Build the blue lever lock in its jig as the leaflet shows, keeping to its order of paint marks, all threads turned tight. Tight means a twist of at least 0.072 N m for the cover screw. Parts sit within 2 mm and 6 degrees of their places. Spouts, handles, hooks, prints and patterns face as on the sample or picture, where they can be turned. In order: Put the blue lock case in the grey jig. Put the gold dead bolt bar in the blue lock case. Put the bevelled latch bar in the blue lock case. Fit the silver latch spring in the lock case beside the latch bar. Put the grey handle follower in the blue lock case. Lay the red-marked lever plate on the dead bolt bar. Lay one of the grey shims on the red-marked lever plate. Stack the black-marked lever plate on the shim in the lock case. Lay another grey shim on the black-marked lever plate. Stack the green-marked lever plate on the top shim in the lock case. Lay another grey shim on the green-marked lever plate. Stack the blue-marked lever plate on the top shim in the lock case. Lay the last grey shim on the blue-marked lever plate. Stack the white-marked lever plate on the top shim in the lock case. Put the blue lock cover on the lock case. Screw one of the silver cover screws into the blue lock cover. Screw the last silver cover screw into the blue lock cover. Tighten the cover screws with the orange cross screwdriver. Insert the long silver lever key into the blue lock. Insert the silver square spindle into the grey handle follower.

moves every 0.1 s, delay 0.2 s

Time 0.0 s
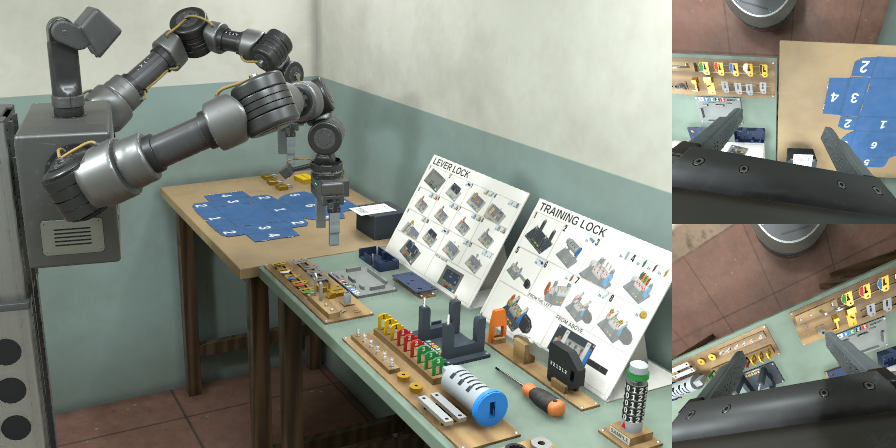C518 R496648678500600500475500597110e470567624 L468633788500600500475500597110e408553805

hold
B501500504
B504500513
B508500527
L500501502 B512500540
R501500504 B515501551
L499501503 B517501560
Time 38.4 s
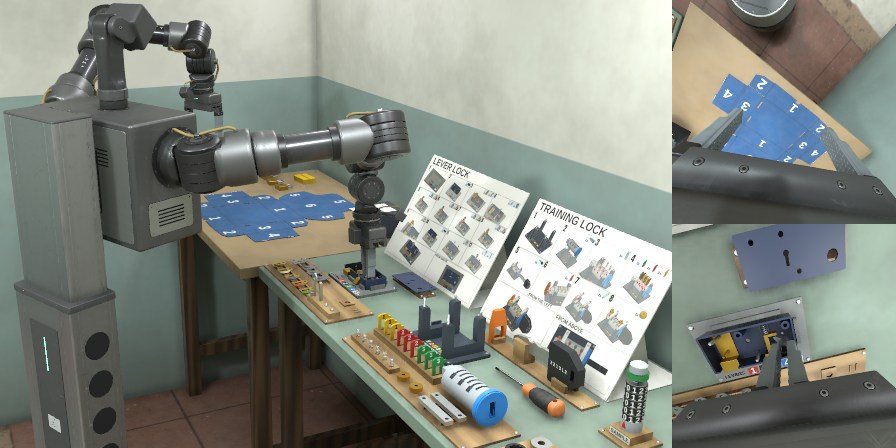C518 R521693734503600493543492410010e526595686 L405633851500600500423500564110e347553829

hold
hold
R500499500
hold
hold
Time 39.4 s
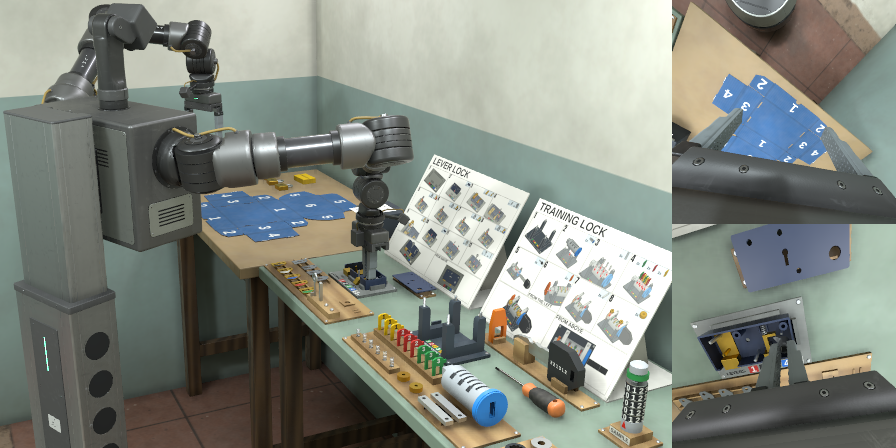C518 R521693733500600500543500410011e528596679 L405633851500600500423500564110e347553829

R500498500
R499489500
R495479500500500500516
R479479500
R462485501e498489507
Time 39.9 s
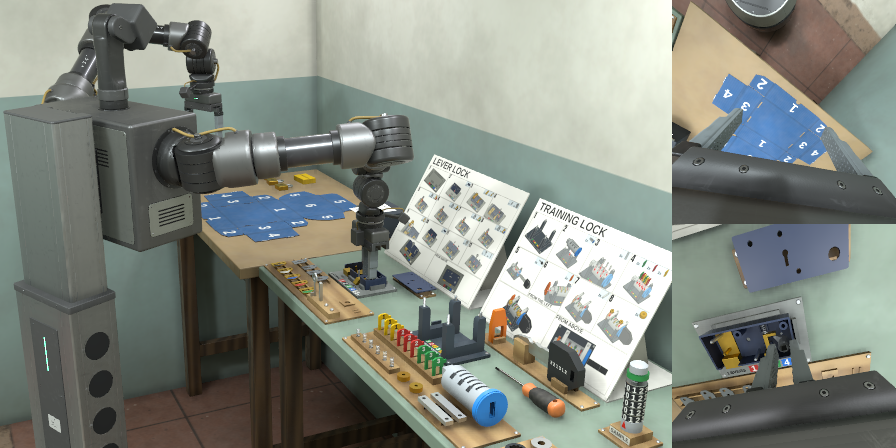C518 R521692733500600500543500410018e528596679 L405633851500600500423500564110e347553829

R450493501e497493516
R446498502e496495523
R446501501500501500500
R447501501
R451502501
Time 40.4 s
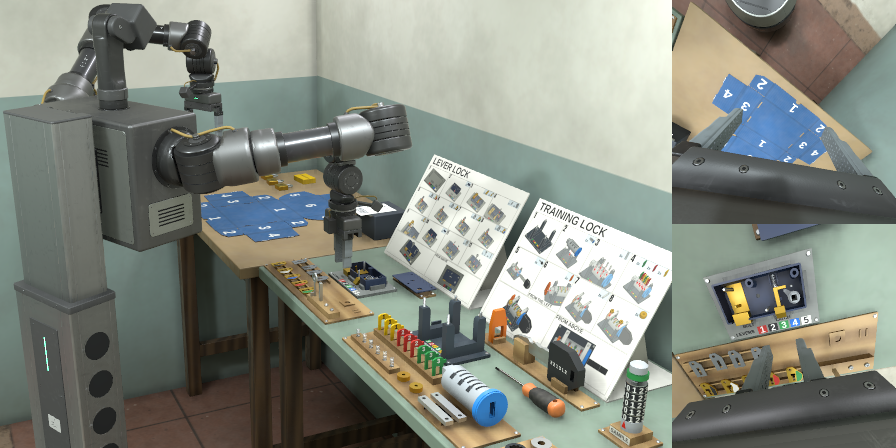C518 R502685733500600500543500410034e526591684 L405633851500600500423500564110e347553829

R459504501
R472507500
R484509500
R494506500500500501500
R499503500
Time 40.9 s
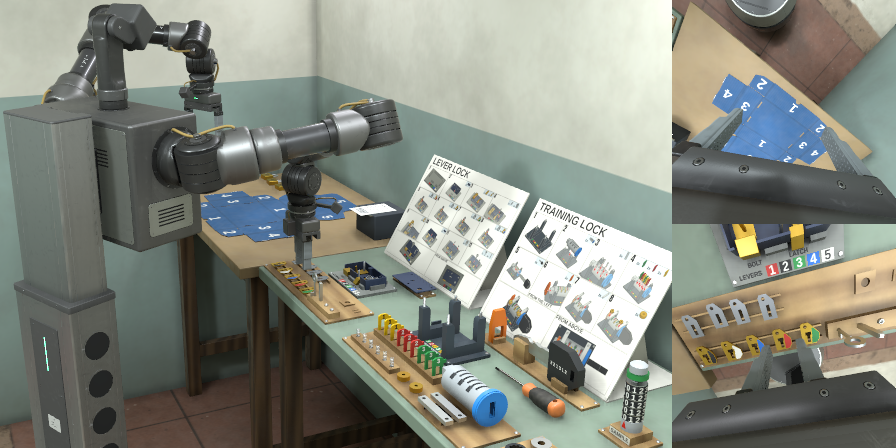C518 R480687734501600500542500409034e522592700 L405633851500600500423500564110e347553829

hold
hold
hold
R500507500
R500514499
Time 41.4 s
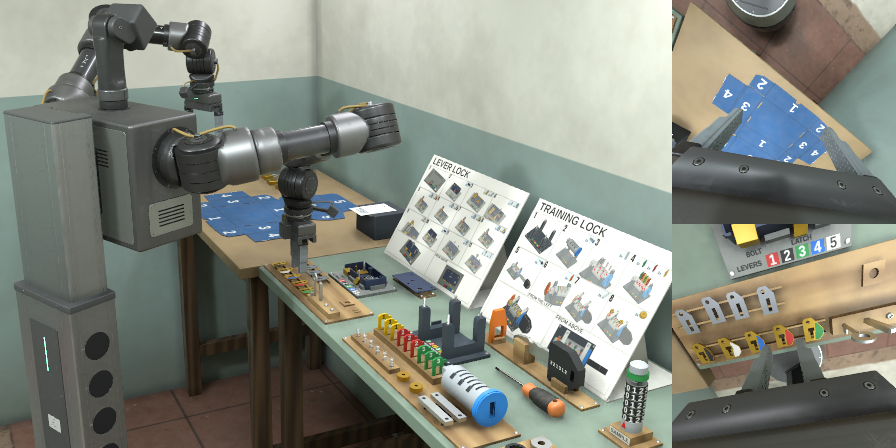C518 R478689734500600500542500409034e522594701 L405633851500600500423500564110e347553829

R500518499
R500518499
R500515500
R499510500
R499506500
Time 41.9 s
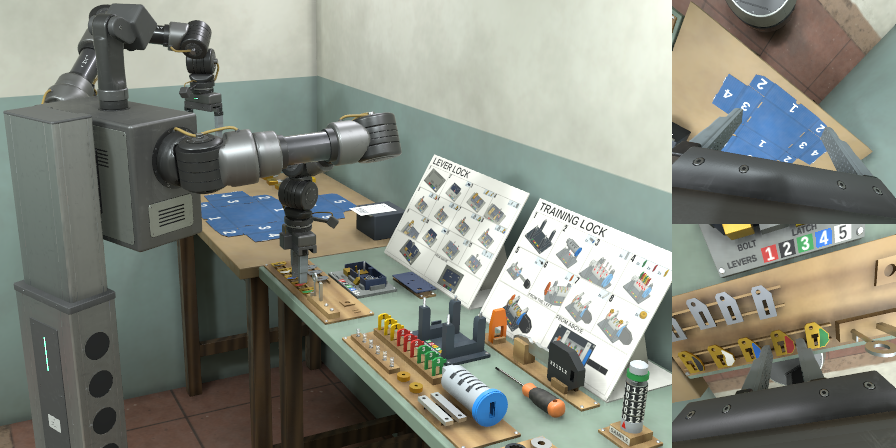C518 R478696733500600500542500409034e522600702 L405633851500600500423500564110e347553829

hold
hold
R500500500500500500485
hold
hold
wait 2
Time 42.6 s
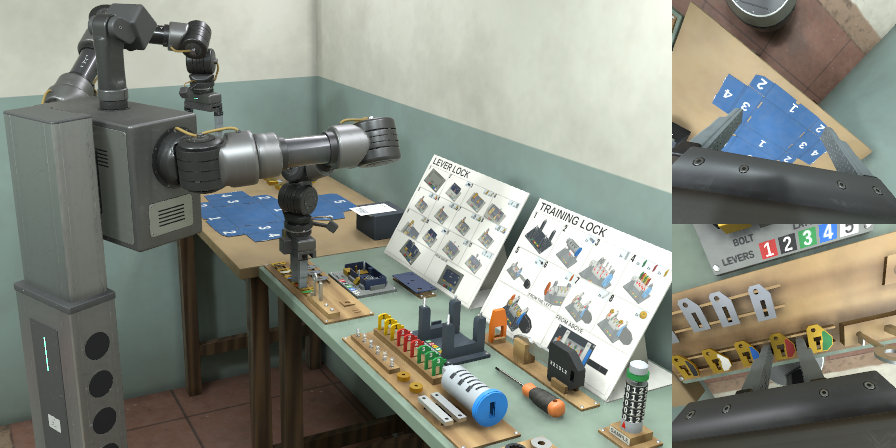C518 R478698734500600500542500409033e522602703 L405633851500600500423500564110e347553829

hold
R500498500
R500489500e499488500
R503478501e499479497
R515474508e501478490
R529477515e503481484
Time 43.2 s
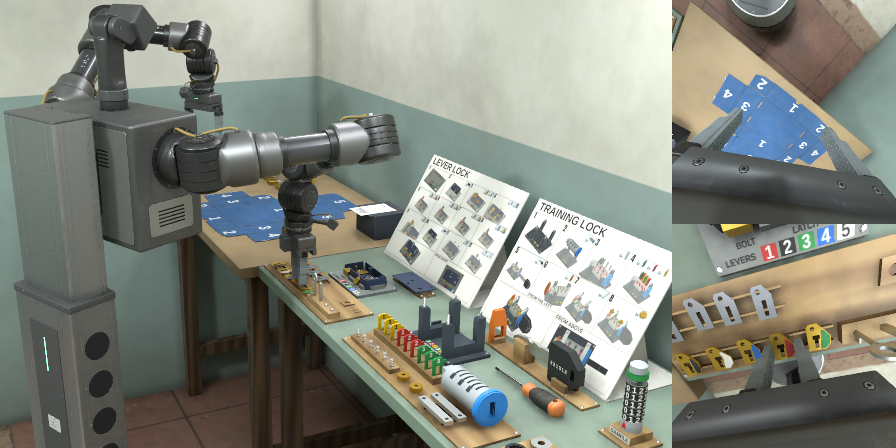C518 R478695734500600500542500409028e522600702 L405633851500600500423500564110e347554829

R541487521e503489485
R548496524e502495490
R550500526
R549500526
R543500523
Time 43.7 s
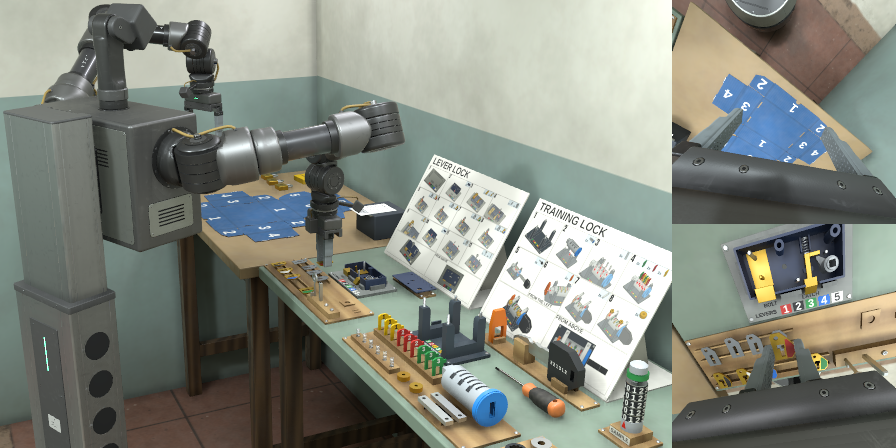C518 R496688743499600500542500409028e524592696 L405633851500600500423500564110e347553829

R537502519
R525505513500501499500
R514508507
R505507503
hold
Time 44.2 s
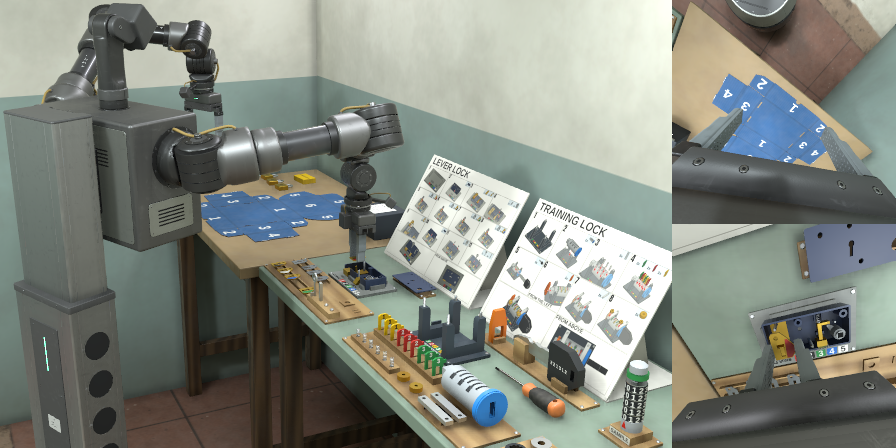C518 R514689753500600500542500409028e523594698 L405633851500600500423500564110e347553829

R500500500
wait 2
R500500500
R499502500
R499504500
R499504500
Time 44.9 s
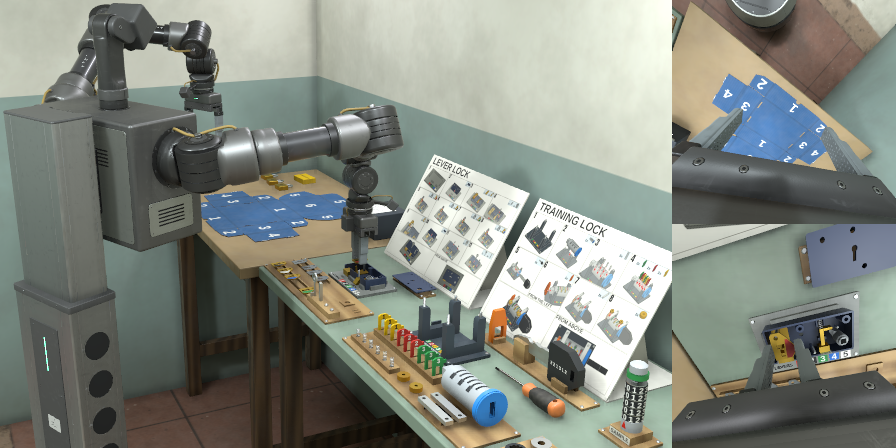C518 R515691753500600500541500409028e523595699 L405633851500600500423500564110e347553829

R500504500
R500504500
R500504500
hold
R500500500500500500510
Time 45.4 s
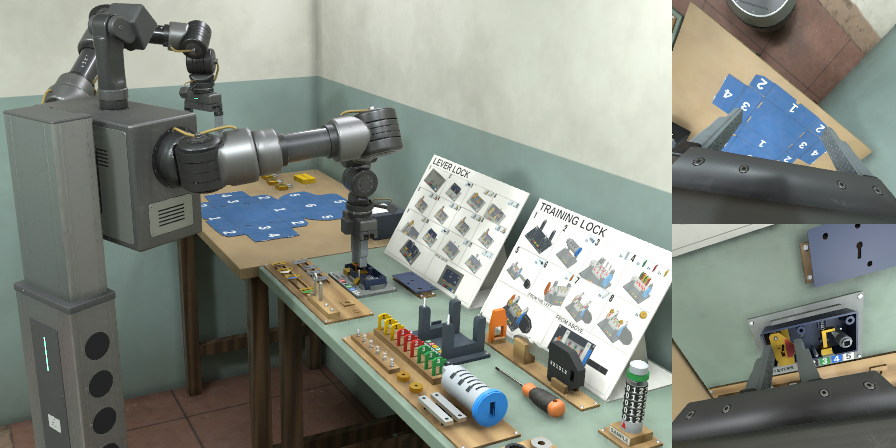C518 R515693753500600500541500409028e523596700 L405633851500600500423500564110e347553829

R500499500500500500505
hold
hold
hold
hold
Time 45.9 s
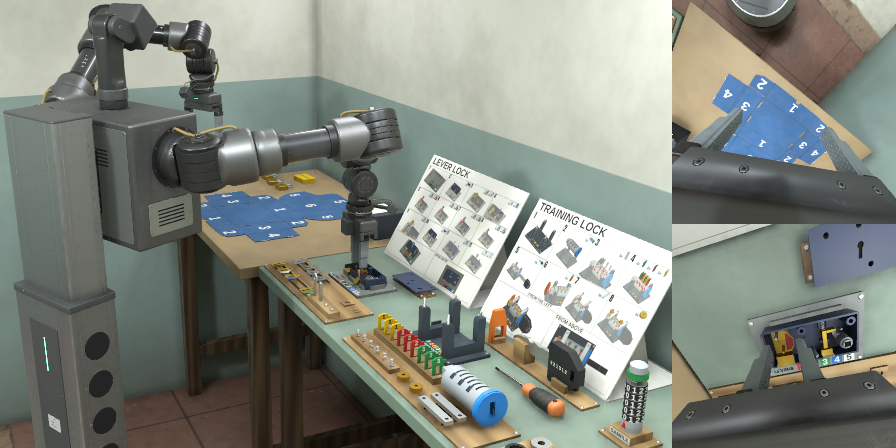C518 R515693753500600500541500409033e523597700 L405633851500600500423500564110e347553829

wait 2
R499490499
R497481498500500500494
R485479493
R470484487500499500500e500488494
R460491482e500491495
R458498481500499500500e500496498
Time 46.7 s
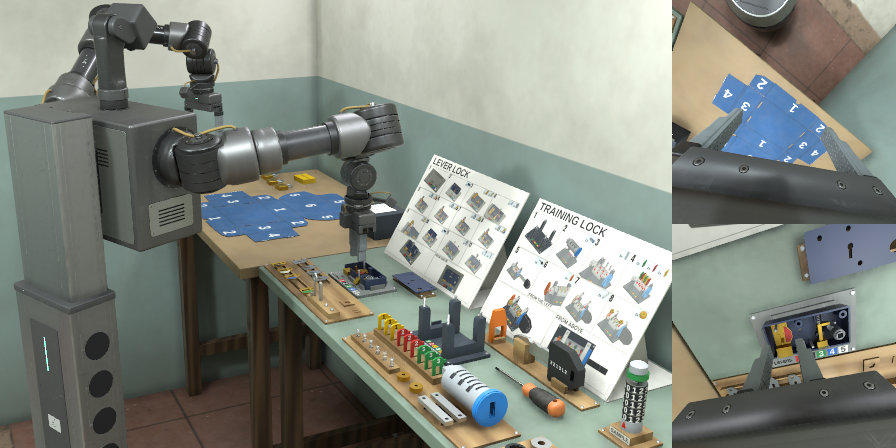C518 R513687752500600500541500409027e523593698 L405633851500600500423500564110e347553829

R461503483
R468505486500499501500
R479507491
R489509495
R496506498
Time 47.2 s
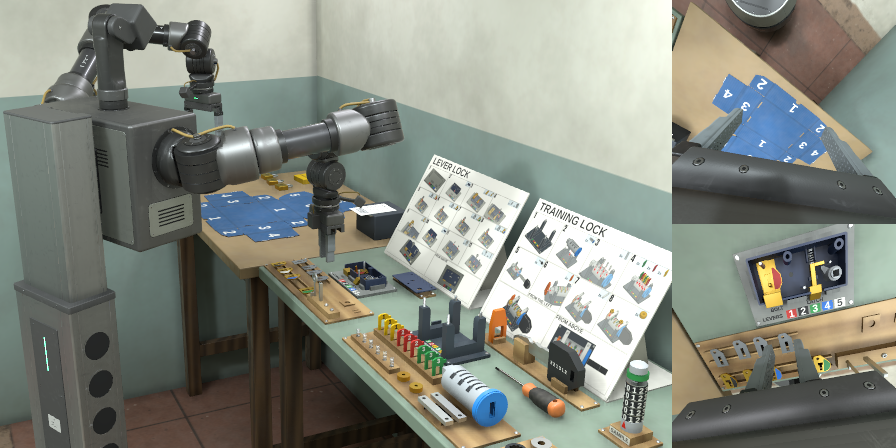C518 R493686744500600500543500410027e523592697 L405633851500600500423500564110e347553829

hold
hold
R499507500
R499514500
R499519499
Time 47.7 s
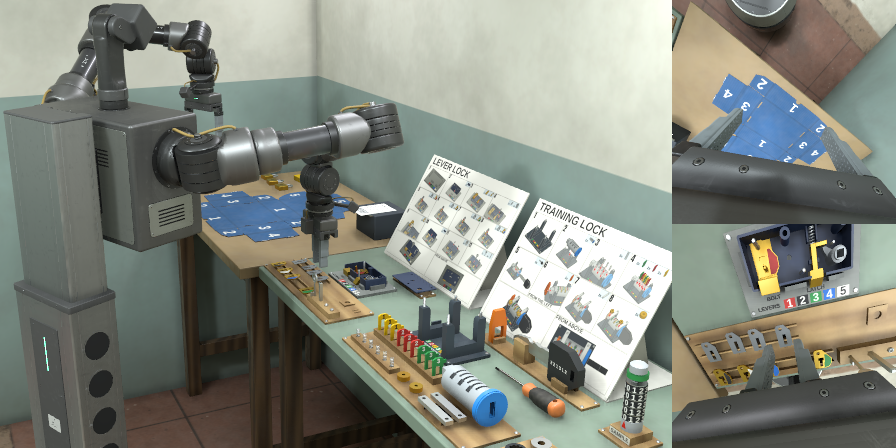C518 R490688742500600500543500410027e523593698 L405633851500600500423500564110e347553829

R500519500
R500515500
R500510500
R500505500
R500503500
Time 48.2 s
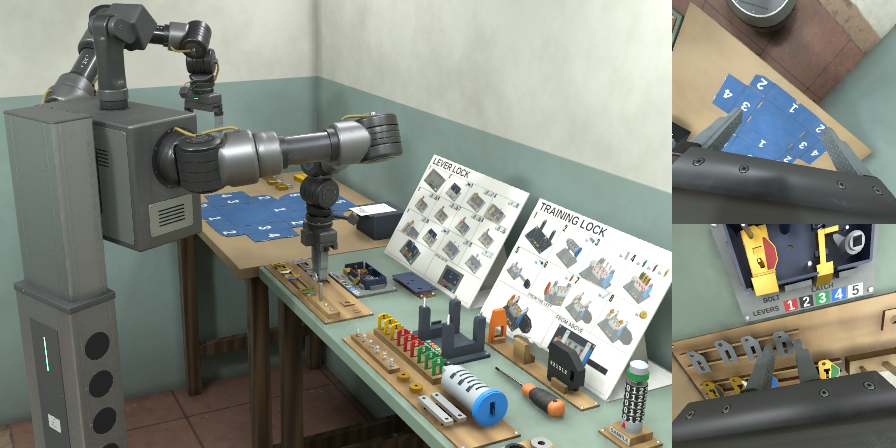C518 R490697742500600500543500410027e523600700 L405633851500600500423500564110e347553829

hold
hold
R500501500500500500485
hold
hold
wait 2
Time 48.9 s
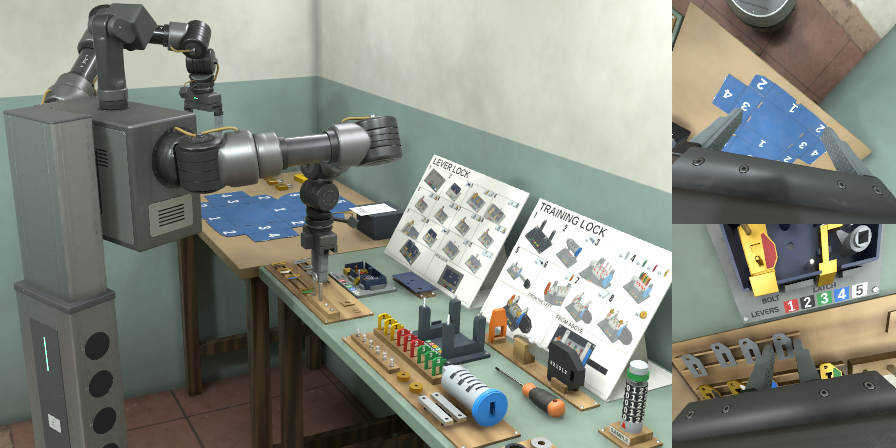C518 R490698742500600500543500410024e523601700 L405633851500600500423500564110e347553829

hold
R500495500
R500485500
R507476503
R519473509500501500500e500478493
R532480515e500482494
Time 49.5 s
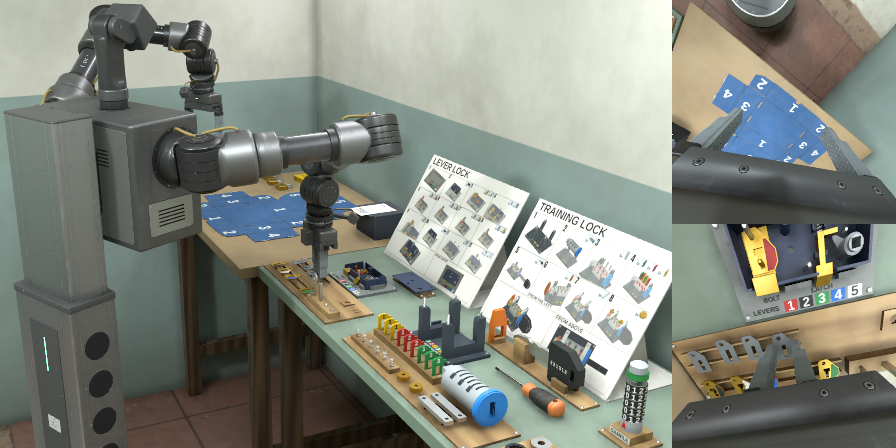C518 R491694742500600500543500410022e523599699 L405633851500600500423500564110e347553829

R541490520
R543499520
R539502518
R529504514
R517506508
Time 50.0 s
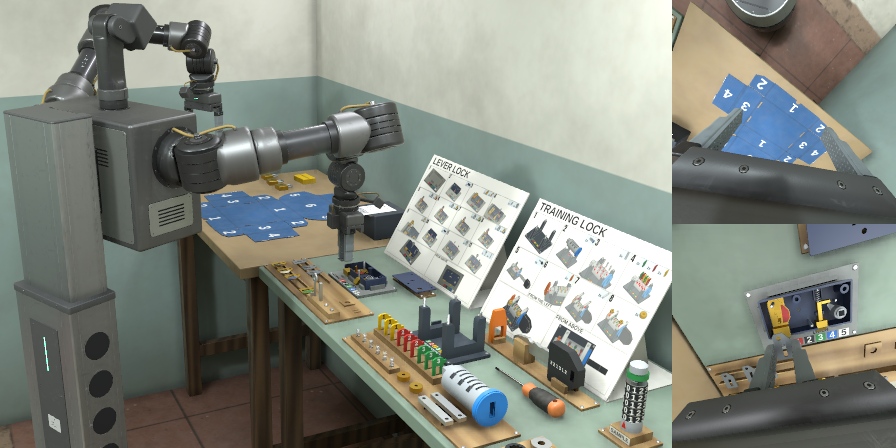C518 R508688751499600500542500409022e523593698 L405633851500600500423500564110e347553829

R508507504
hold
hold
hold
hold
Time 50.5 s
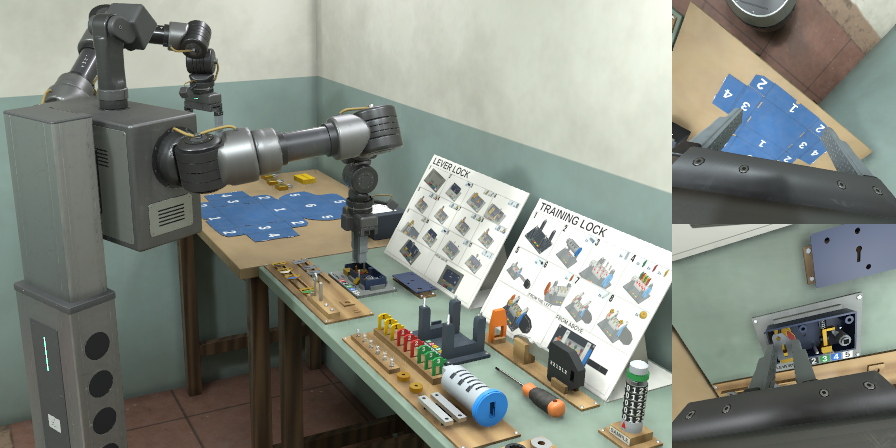C518 R515690754500600500542500409022e523595700 L405633851500600500423500564110e347553829

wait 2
R500502500500501500500
R500504500
R500505500500501500500
R500504499
R500504499
R500504500
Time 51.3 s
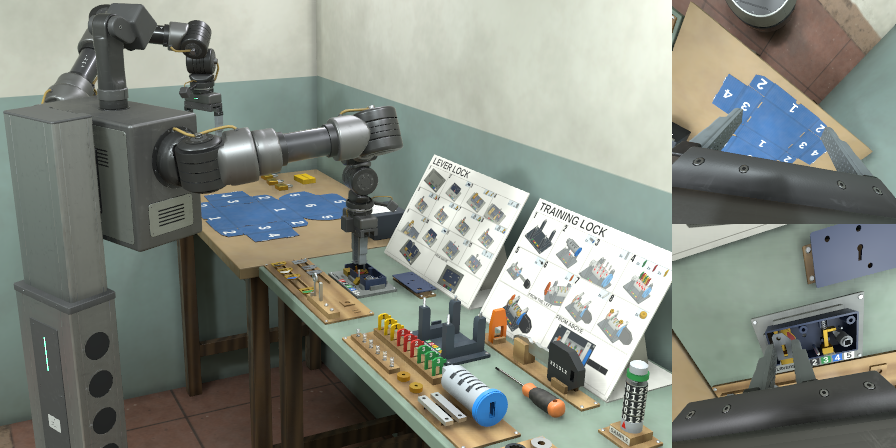C518 R515692754500600500541500409022e523596700 L405633851500600500423500564110e347553829

R500503500
R500501500500500500510
R499500500500500500506
hold
hold
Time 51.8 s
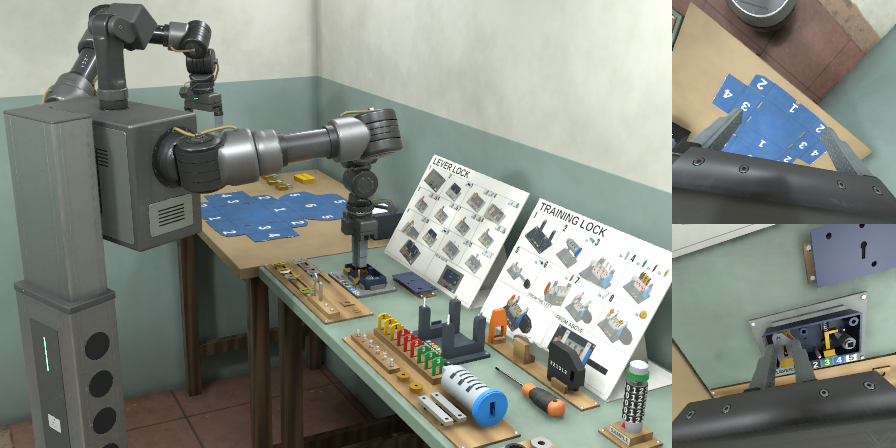C518 R515693754500600500541500409022e523597700 L405633851500600500423500564110e347553829

hold
hold
R500488500
R496478501500500500503
R480478505
R463485509e493489515
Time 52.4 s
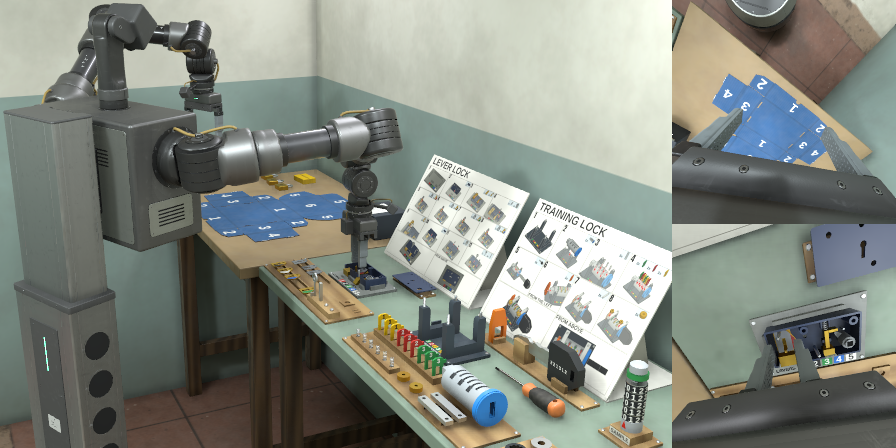C518 R515692754500600500541500409028e523596700 L405633851500600500423500564110e347553829

R452493511e490493523
R448498513500499500500e487497529
R446501513
R447501513
R447501512
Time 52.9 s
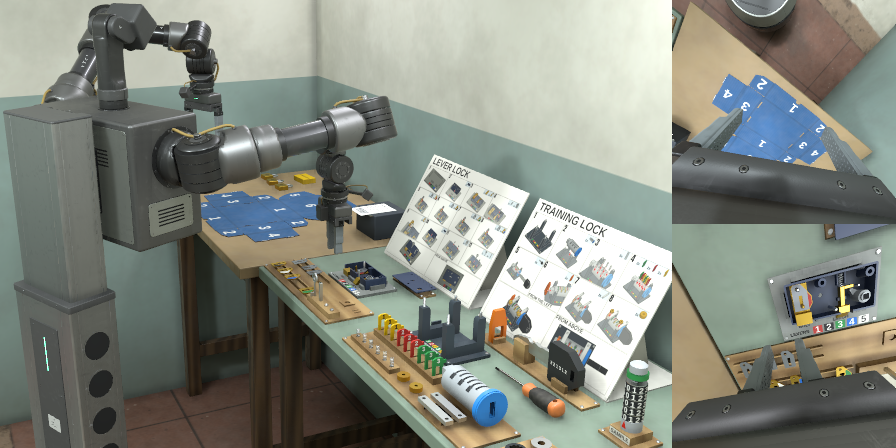C518 R497685759500600500542500409031e519591708 L405633851500600500423500564110e347553829

R448501512500499500500
R453502511
R460504509e477497530
R473507506e481494522
R486508503e488496513
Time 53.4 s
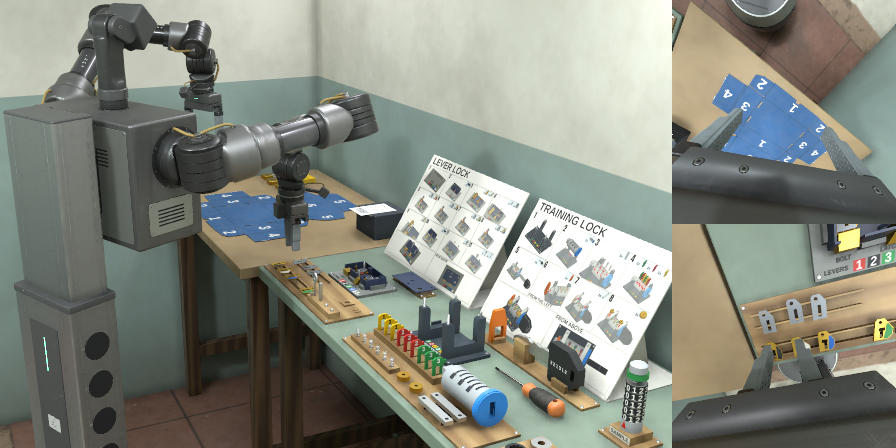C518 R470686765501600500543500410031e509593725 L405633851500600500423500564110e347553829

R495506501
hold
hold
hold
hold
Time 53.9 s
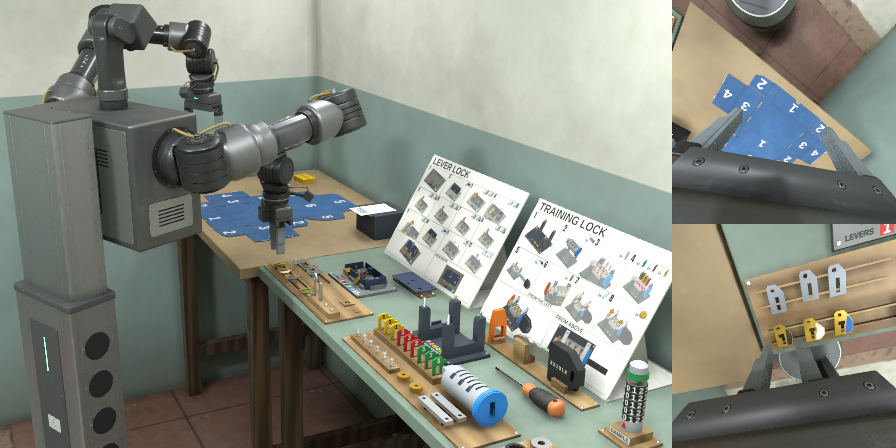C518 R462689766500600500543500410031e504592732 L405633851500600500423500564110e347553829

R500507500
R500514500
R500518500
R500518500
R500515500
R499511499
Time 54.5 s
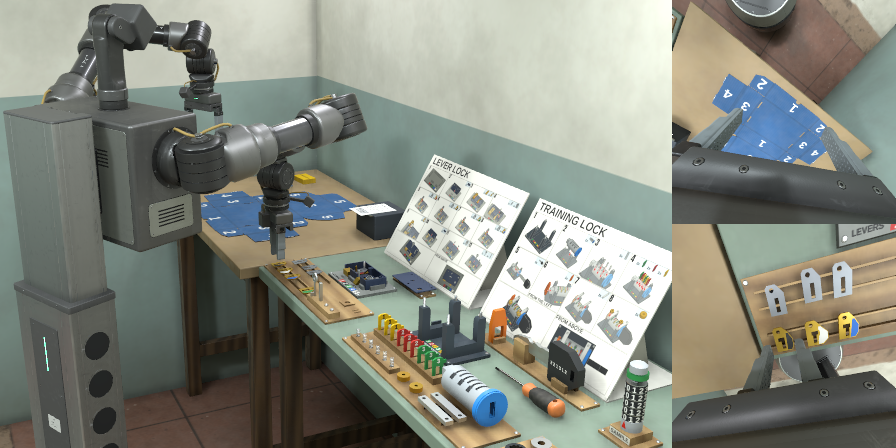C518 R462693766500600500543500410031e504595732 L405633851500600500423500564110e347553829

R500505500
R500502500
R500501500
R500501500499500500486
hold
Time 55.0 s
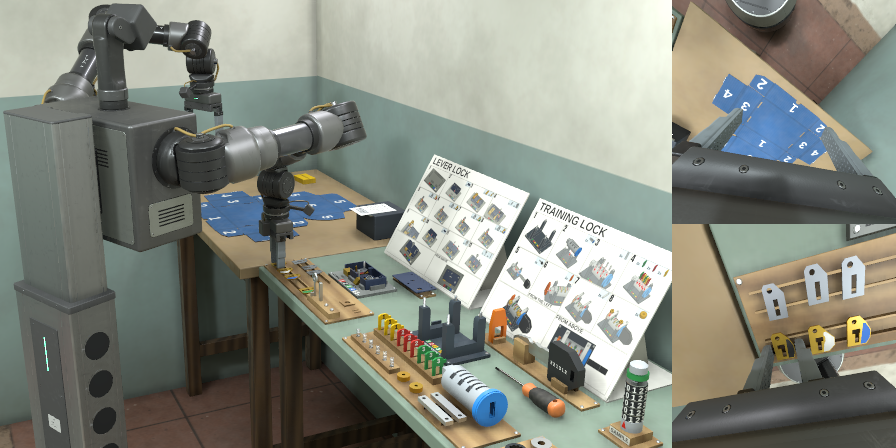C518 R462698767500600500543500410031e503599733 L405633851500600500423500564110e347553829

hold
R500501499
R500499499
R500489499
R503478499
R517474496
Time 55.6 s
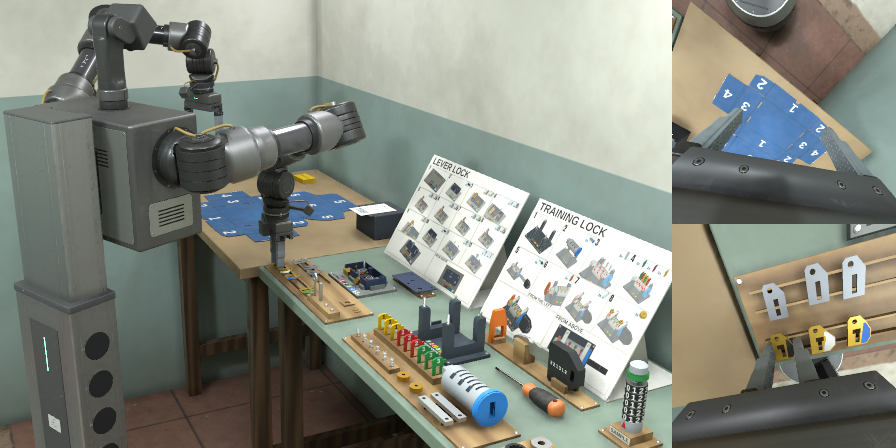C518 R462698767500600500543499410026e503599733 L405633851500600500423500564110e347553829

R533477492e518479474
R546486488e523484466
R552495486500501500500e524494464
R554500486e523498463
R554500487e519497466
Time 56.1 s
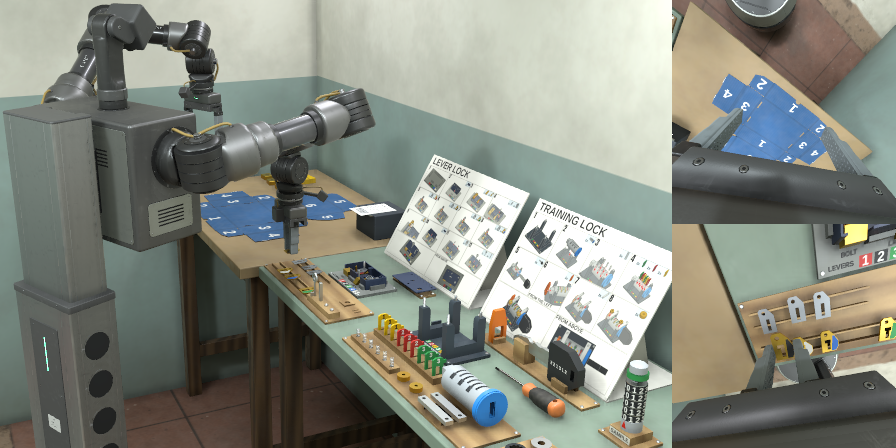C518 R474688764500600499543499410026e510590724 L405633851500600500423500564110e347553829

R553500487500500500500
R553500487
R548501487
R541502489
R528505493
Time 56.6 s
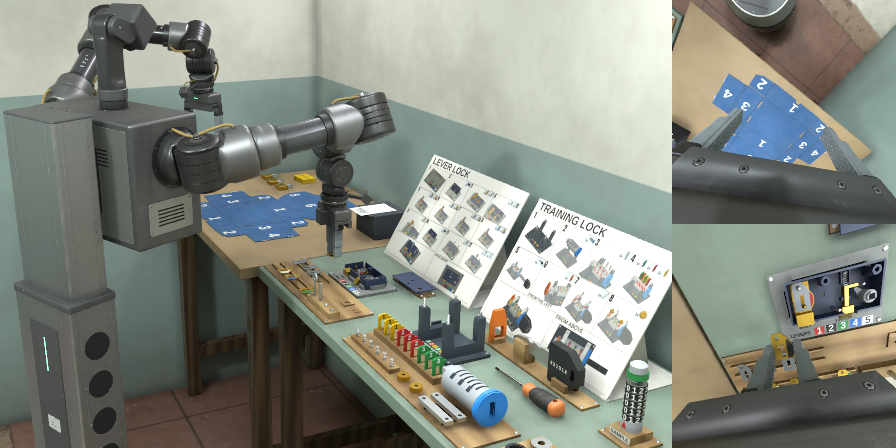C518 R502688757500600499542500409026e520590706 L405633851500600500423500564110e347553829

R515508496
R506506499
hold
hold
hold
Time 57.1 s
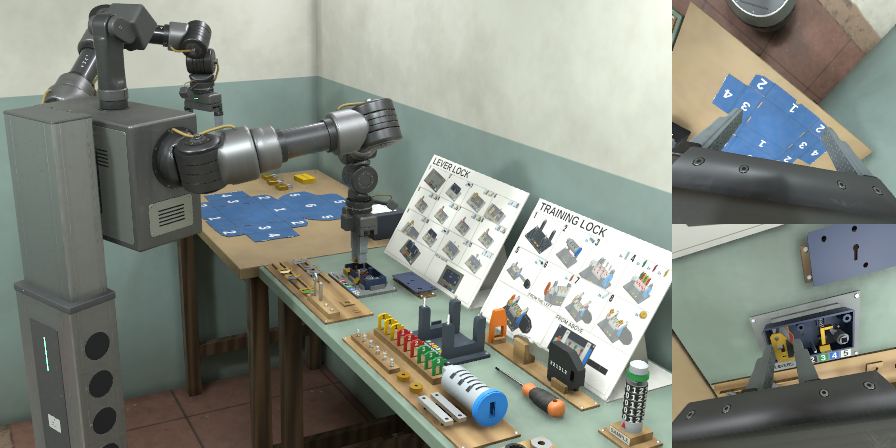C518 R515690754500600499542500409026e522592701 L405633851500600500423500564110e347553829

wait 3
R499499500
hold
hold
R500500500
hold
R500501500
R500503500
R500504500
R500504500
